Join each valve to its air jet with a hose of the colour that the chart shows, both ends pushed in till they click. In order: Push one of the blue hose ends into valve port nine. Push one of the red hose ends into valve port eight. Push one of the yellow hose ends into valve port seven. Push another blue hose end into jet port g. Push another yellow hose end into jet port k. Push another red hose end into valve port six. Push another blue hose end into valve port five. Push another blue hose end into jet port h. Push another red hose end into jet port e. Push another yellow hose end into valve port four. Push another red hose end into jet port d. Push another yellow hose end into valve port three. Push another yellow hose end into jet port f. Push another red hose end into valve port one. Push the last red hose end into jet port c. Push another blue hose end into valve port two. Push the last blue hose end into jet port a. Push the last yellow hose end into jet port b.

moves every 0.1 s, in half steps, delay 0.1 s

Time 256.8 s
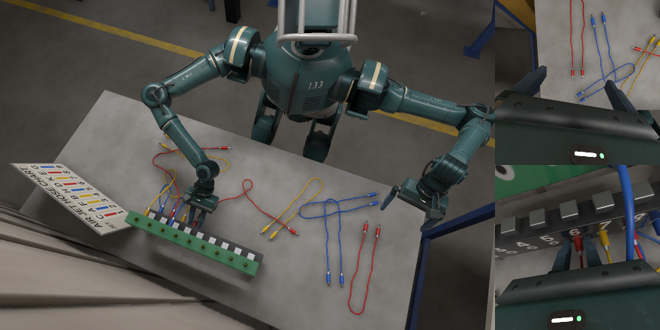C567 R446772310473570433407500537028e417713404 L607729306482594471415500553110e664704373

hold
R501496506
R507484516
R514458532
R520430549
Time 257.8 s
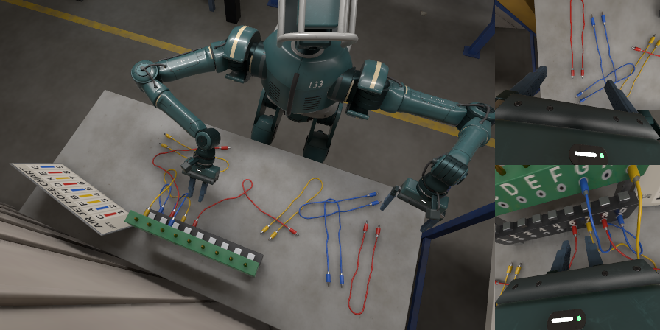C567 R448748329475572435407500536028e411702417 L607729306482594471415500553110e664704373

R443458594518494494500
R437466595520492492500
R433470594520492492500
R434474592520492494500
R433476594522492494500
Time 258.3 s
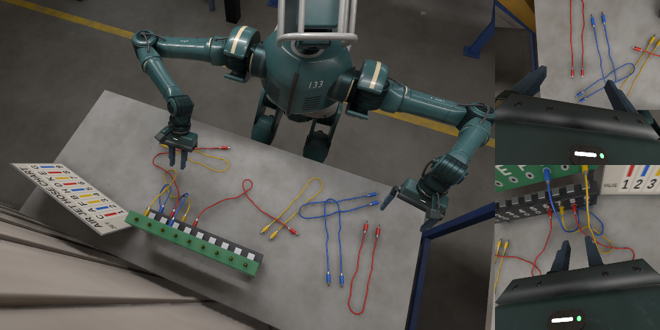C567 R433737354483582446405500530028e408699448 L607729306482594471415500553110e664704373

R431476594522492494500
R429474593522492494500
R432476588520492494500
R442478580517494495500e519516545
R454484562515496497500e514514530
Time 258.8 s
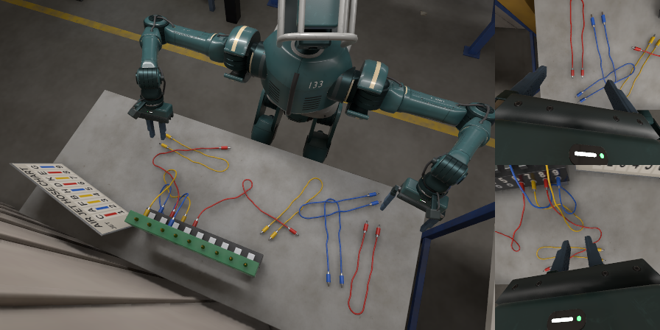C567 R415731378491591460403500523028e413703470 L607729306482594471415500553110e664704373

R469488542511496498500e509510516
R483494523507498497500e505506507
hold
R498500502
hold
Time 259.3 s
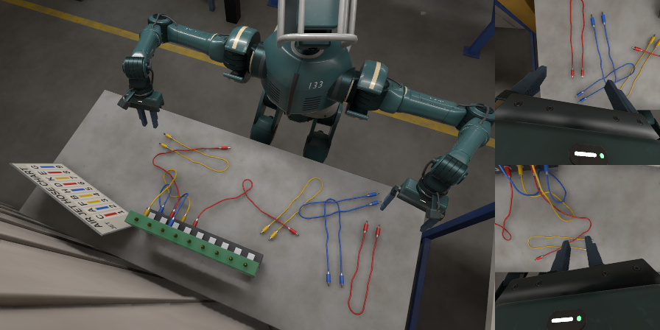C567 R409729386493594466402500521028e415705475 L607729306482594471415500553110e664704373

hold
B500498500
B500492500
B500483500
B501476500
B501472500
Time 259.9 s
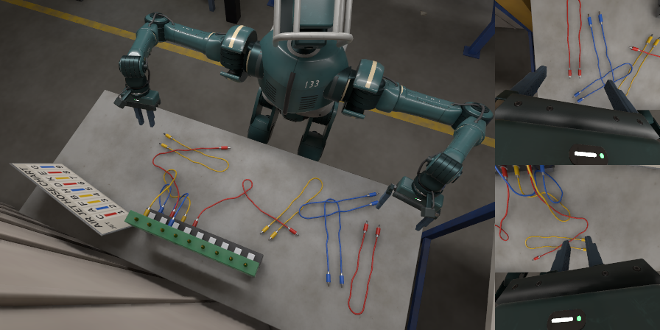C567 R405728388493594466402500521028e411705476 L603729308482594471415500553110e661704374

B501471500
B501473500
B501479500
B500487500
hold
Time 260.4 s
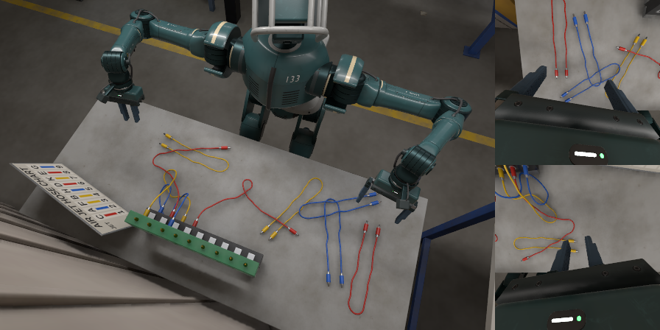C567 R392729393493594466402500521028e398705481 L590729313482594471415501553110e648704379

hold
hold
hold
hold
hold
